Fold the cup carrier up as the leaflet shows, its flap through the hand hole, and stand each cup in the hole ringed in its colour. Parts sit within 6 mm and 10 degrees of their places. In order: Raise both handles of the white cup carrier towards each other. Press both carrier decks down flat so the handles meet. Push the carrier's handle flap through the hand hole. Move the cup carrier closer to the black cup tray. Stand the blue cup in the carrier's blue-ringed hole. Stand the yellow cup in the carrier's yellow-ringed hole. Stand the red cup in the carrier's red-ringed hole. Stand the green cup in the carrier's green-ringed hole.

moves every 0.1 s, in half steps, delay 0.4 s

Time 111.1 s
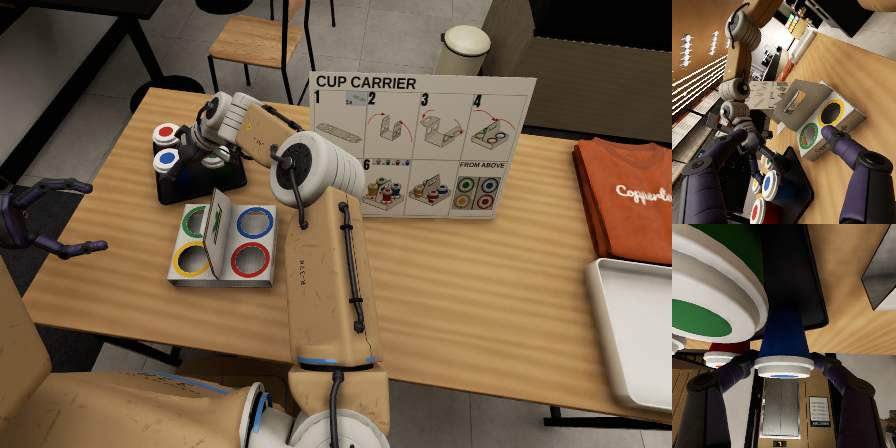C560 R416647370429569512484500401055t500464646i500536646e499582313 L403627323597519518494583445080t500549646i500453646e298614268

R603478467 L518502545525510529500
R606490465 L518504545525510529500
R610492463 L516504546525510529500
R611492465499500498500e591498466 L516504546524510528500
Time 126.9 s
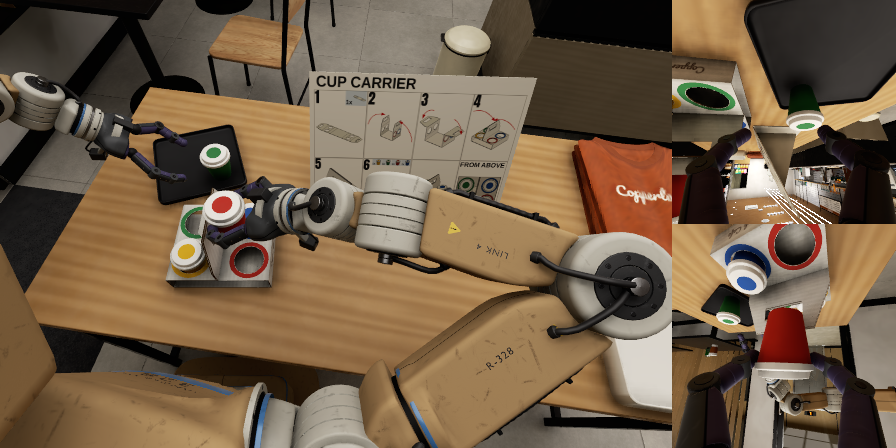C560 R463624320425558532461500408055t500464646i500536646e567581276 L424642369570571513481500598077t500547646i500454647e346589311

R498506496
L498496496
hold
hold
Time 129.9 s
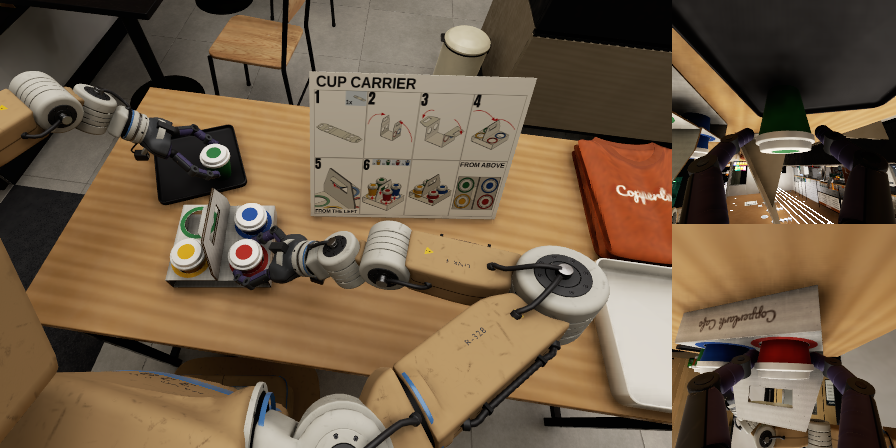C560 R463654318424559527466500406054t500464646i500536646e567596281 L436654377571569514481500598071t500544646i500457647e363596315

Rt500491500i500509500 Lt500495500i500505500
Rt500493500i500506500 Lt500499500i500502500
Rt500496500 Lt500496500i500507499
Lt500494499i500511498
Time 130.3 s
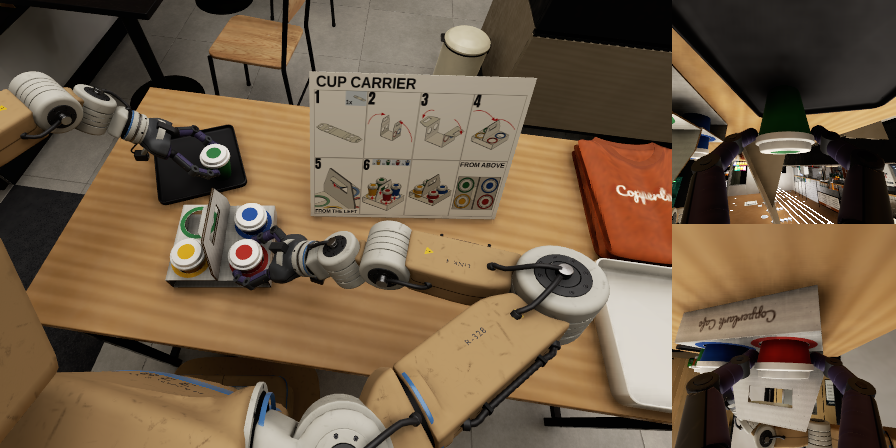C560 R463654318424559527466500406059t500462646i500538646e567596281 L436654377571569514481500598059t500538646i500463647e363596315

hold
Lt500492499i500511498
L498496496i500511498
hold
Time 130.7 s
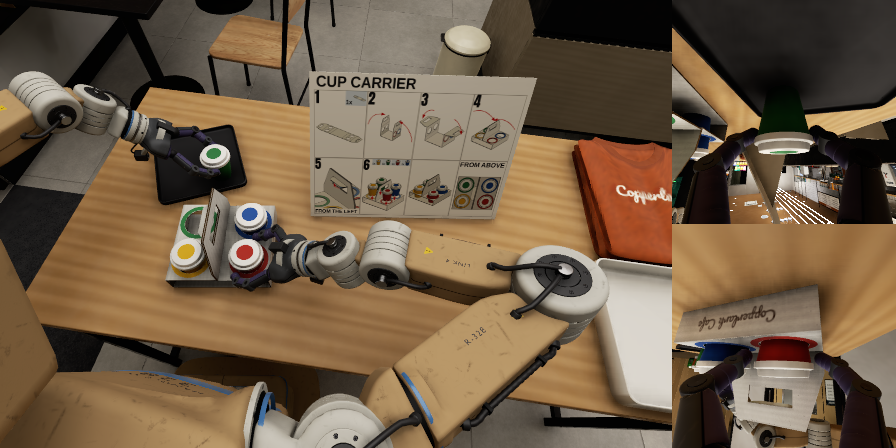C560 R463654318424559527466500406073t500455646i500544646e567596281 L436654377571569513481500598056t500537646i500464647e363596315

R501494497 L498492496
R511482494 L498474496500502500500
R524468489 L497450495500504500500
R540454485 L496428484500510500500
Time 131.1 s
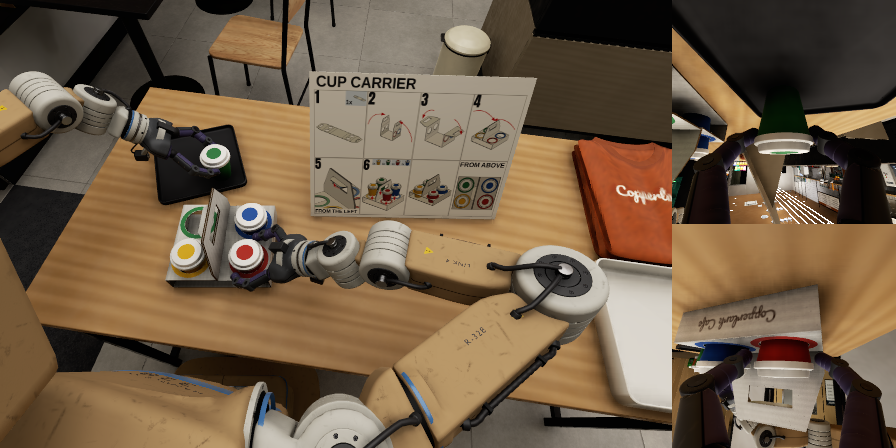C560 R463654318424559527466500406073t500455646i500544646e567596281 L436654377571569513481500598055t500536646i500464647e363596315

R552442483 L495418471500516500500
R564438483 L494442451500526500500
R571442484 L493478433500534500500
R577446487 L491498425500538500500
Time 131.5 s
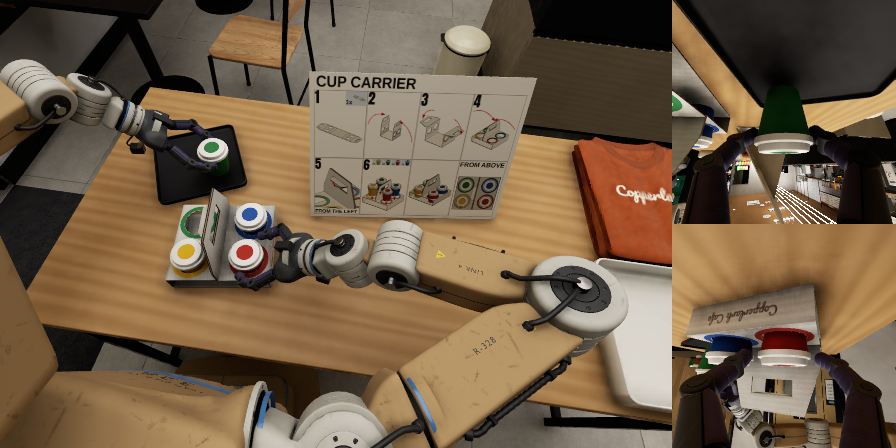C560 R468649316424559527466500406073t500455646i500544646e571594273 L436645376572569511485500599055t500536646i500464647e364591314

R576448488 L494502426500538500500
R576448488 L494502423500540500500
R568454490 L494502426500538500500
R552464492 L493500429500536500500
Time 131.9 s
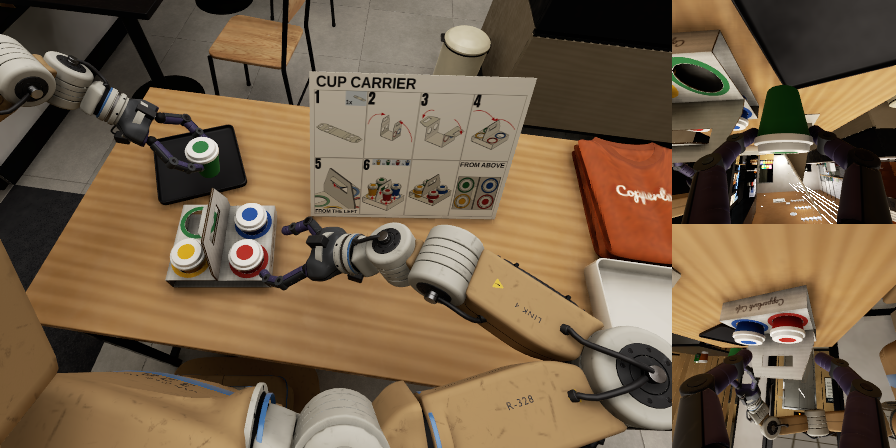C560 R484637313424558528466500406073t500455646i500544646e577596254 L435638364572569495507500600055t500536646i500464647e360585313

R537474493 L493502433500534500500
R518484495 L495500446497528499500
L496500459497522499500
L498498476500512500500
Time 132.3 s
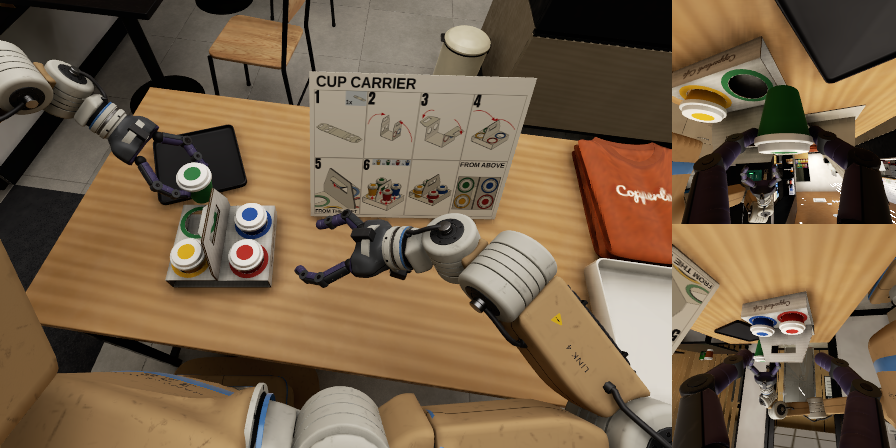C560 R498628311424558528466500406073t500455646i500544646e578599243 L434639348568570476534499594055t500536646i500464647e358583312

hold
hold
hold
L497516495
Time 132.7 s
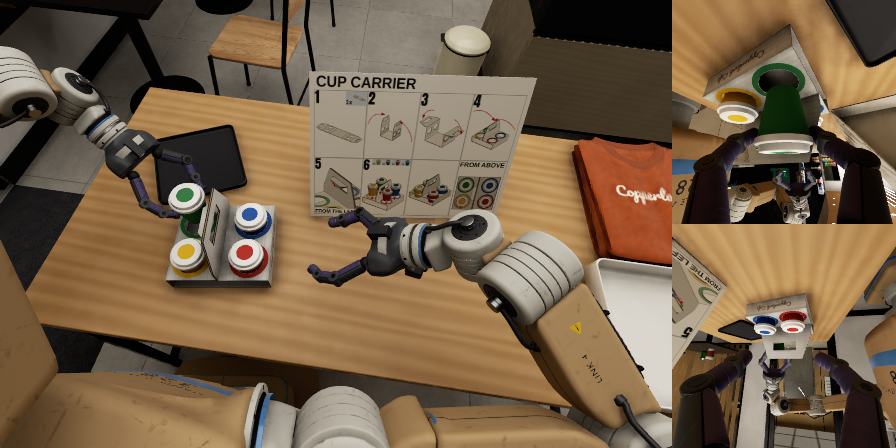C560 R501626311424558527466500406073t500455646i500544646e578600242 L434639340563569465549500587055t500536646i500464647e358581312

L496534493
L496544493
L497546495
L498544496
L499536498
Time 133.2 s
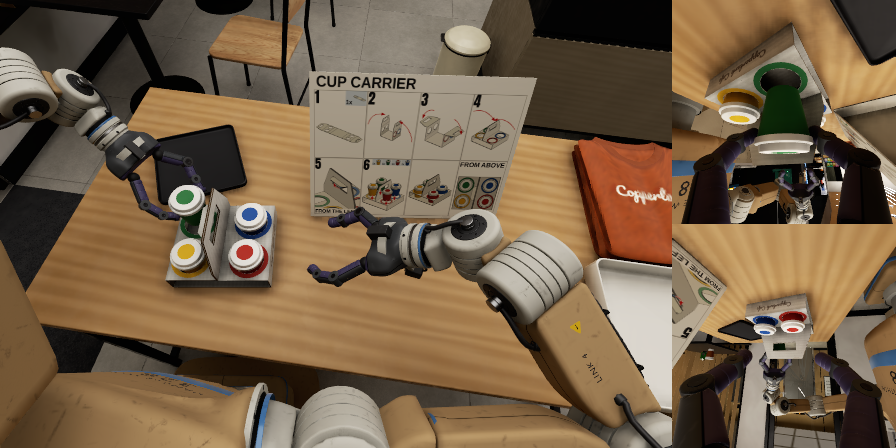C560 R501626311424559527466500406073t500455646i500544646e578600242 L434642339563569465549500587055t500536646i500464647e357584313

L499522498
Lt500495499i500508499
Lt500498500i500503500
Lt500501500i500499500
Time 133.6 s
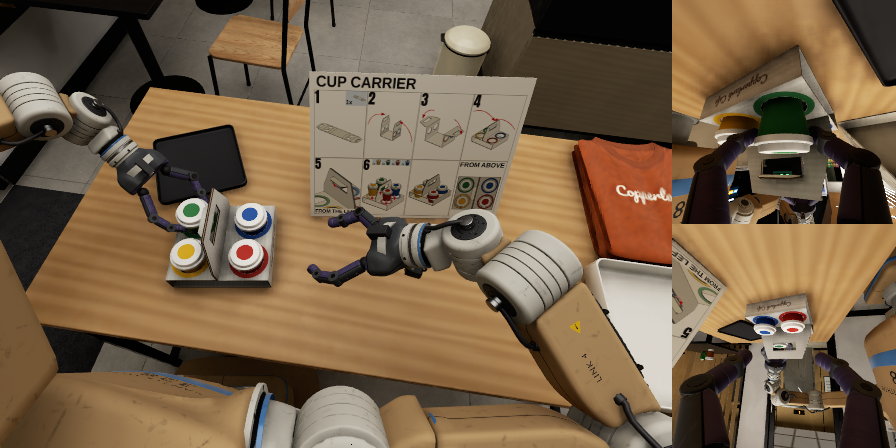C560 R501626311424559527466500406073t500455646i500544646e578600242 L434652339563569465549500587055t500536646i500464647e357589314

Lt500503500i500497500
Lt500505500i500495500
Lt500509500i500491500
Lt500507500i500493500
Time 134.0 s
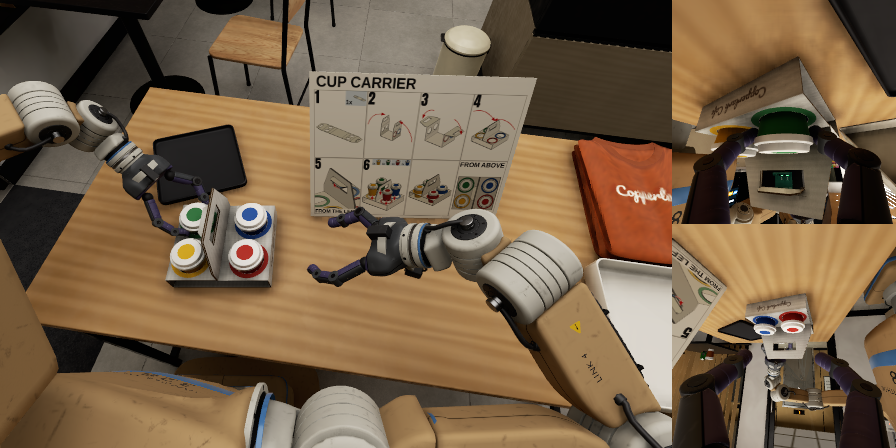C560 R501626311424559527466500406073t500455646i500544646e578600242 L434654339563569465549500587056t500536646i500464647e358590314

Lt500504500i500496500
hold
hold
L488484502
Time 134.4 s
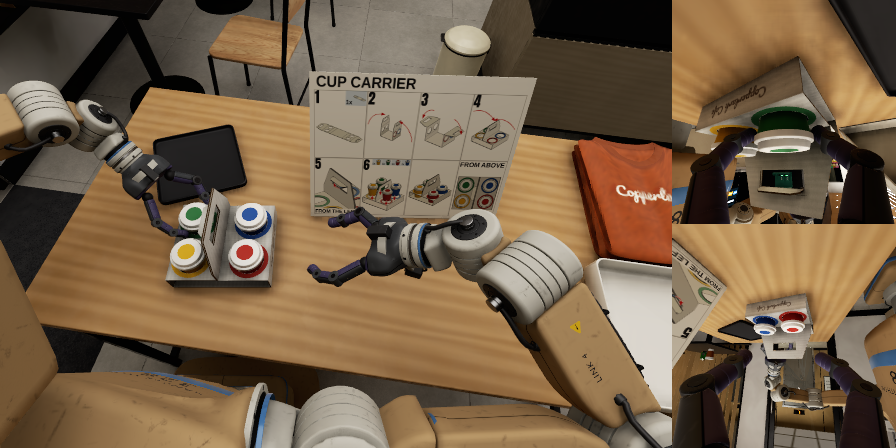C560 R501626311424559527466500406073t500455646i500544646e578600242 L434654339563569465549500587070t500543646i500457647e358590314

L477466508
L466448512
L458436514
L449428514
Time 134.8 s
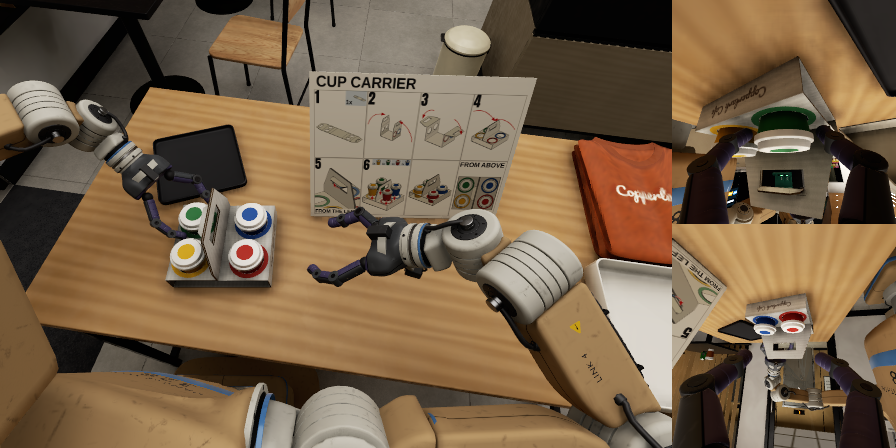C560 R501626311424559527466500406073t500455646i500544646e578600242 L433653339563569465549500587074t500546646i500455647e357589314

L443430508
L442434507
L445442503
L457454501
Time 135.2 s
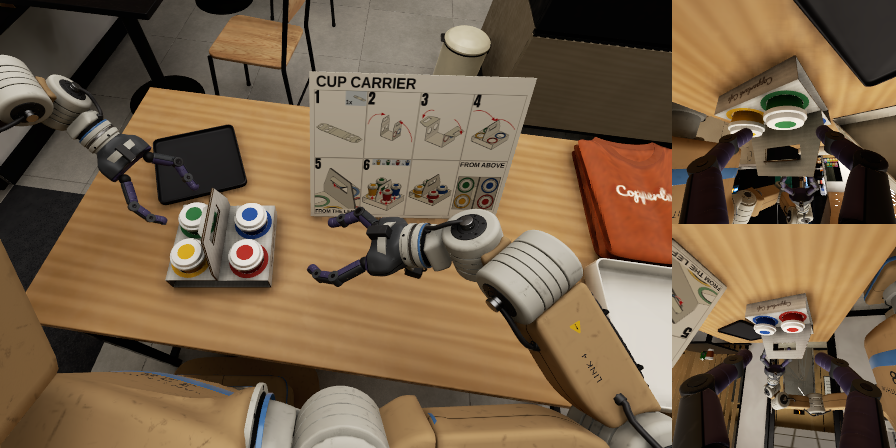C560 R501626311424559527466500406073t500455646i500544646e578600242 L424641343563569465549500587074t500546646i500455647e354581312

L470466500
L486482499
L495494496
L498498496
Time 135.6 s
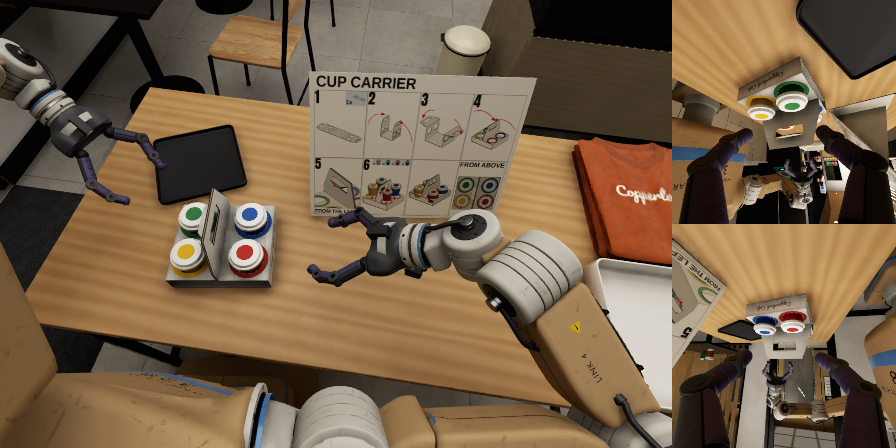C560 R501626311424559527466500406073t500455646i500544646e578600242 L413628344563569465549499587074t500546646i500455647e351573308

hold
hold
hold
hold
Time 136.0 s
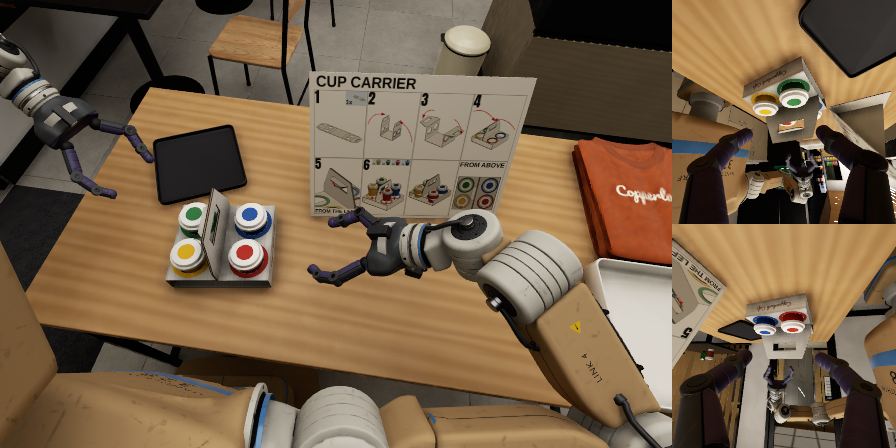C560 R501626311424559527466500406073t500455646i500544646e578600242 L412626345563569465549500587074t500546646i500455647e351571308

hold
hold
hold
hold
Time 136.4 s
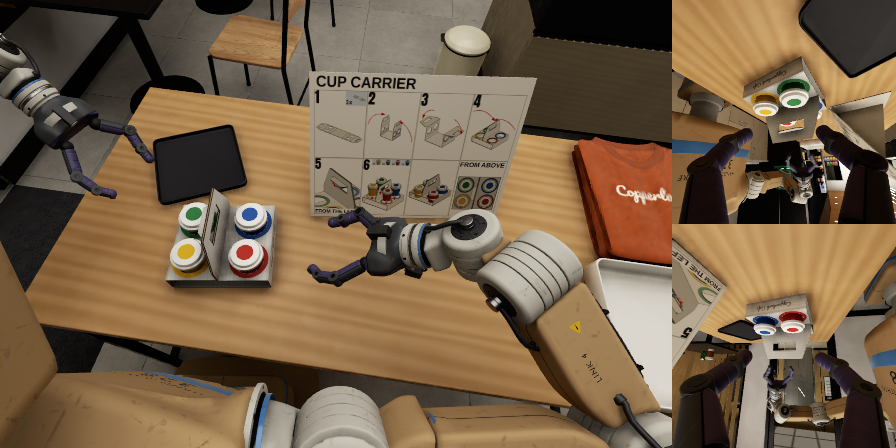C560 R501626311424559527466500406073t500455646i500544646e578600242 L412626345563569465549500587074t500546646i500455647e351571308

hold
hold
hold
hold
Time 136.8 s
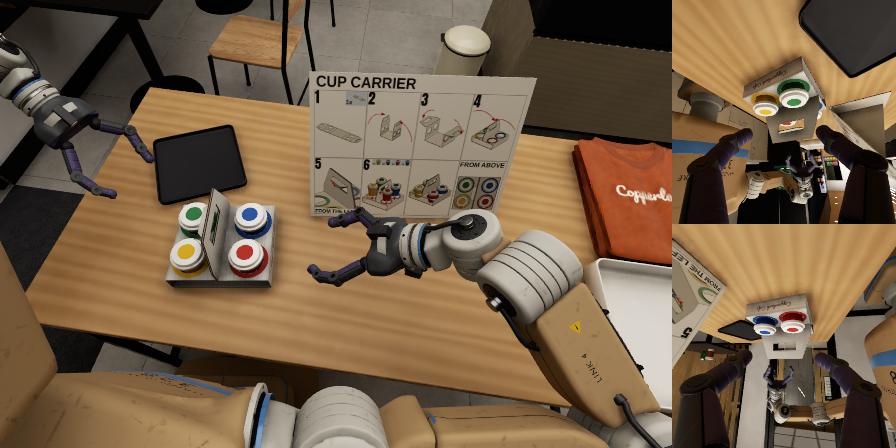C560 R501626311424559527466500406073t500455646i500544646e578600242 L412626345563569465549500587074t500546646i500455647e351571308

done
